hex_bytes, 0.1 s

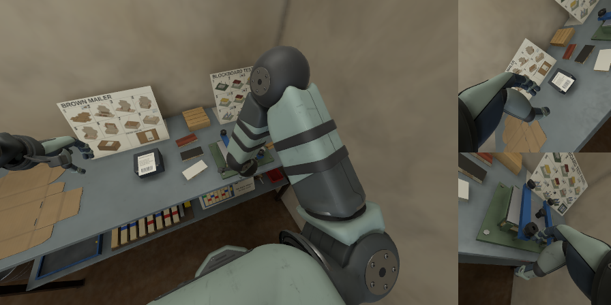R 58 584 354, -1 100 -1, 17 1 99, 64, tips 13 1 104, 19 75 106, 6 79 105, -8 34 56. L -390 345 228, 0 100 1, 23 1 -97, 36, tips 12 -15 104, 20 -63 105, 6 -63 105, -8 -34 55. Base. Head -23 53. Camera 694, 0 80 61, 100 0 0

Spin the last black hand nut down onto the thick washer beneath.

8957FB7FF8008008003408008008008008008008008008008008008008008008008008008008FC800800800800800800800800800800800800800800800800800
